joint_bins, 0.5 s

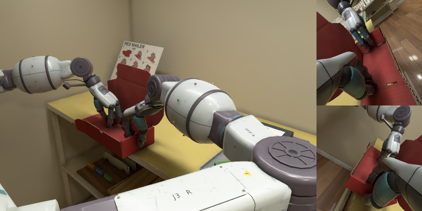R joints 128 30 -88 104 102 -56 -16, 671 111 893, 0 0 -100, 5 100 0, 33, tips 21 36 154, 30 88 155, 6 90 155. L joints 112 70 -70 106 107 -65 -46, 705 318 877, 12 4 -99, -26 97 0, 0, tips 20 -45 153, 30 -62 154, 5 -67 154. Torso joints 275. Base. Camera 141 -510 1377, 66 64 -40, 70 -72 0

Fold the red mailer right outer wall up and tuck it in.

128 128 128 128 128 128 128 39 129 138 125 128 122 126 128 124 127 128 128 128 128 128 128 128 0 128 128 128 128 128 128 128 128 128 128 128 128 128
